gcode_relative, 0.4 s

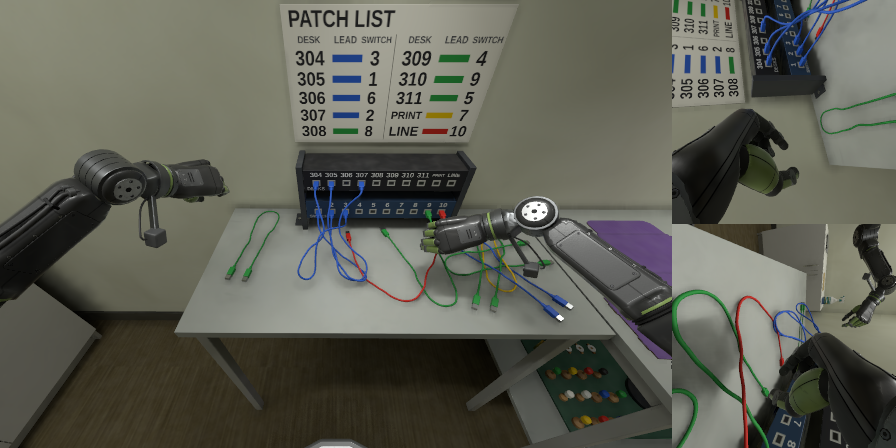R 548 -239 891, 65 25 -72, -38 92 -2, 10, tips 15 29 124, 15 65 125, 6 44 74, -10 40 66, -21 39 59. L 594 298 1005, 63 32 -71, -46 89 -1, 15, tips 15 -26 124, 15 -68 125, 7 -43 74, -10 -40 66, -22 -39 59. Base. Head 0 42. Camera 107 0 1351, 75 0 -67, 0 -100 0

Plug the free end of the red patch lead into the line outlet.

T1 G91 G1 X-56.0 Y56.6 Z-15.0 A-1.1 B3.4 C14.8 S10.1
T2 G91 G1 X0.0 Y0.0 Z0.0 A0.0 B0.0 C0.0 S14.9
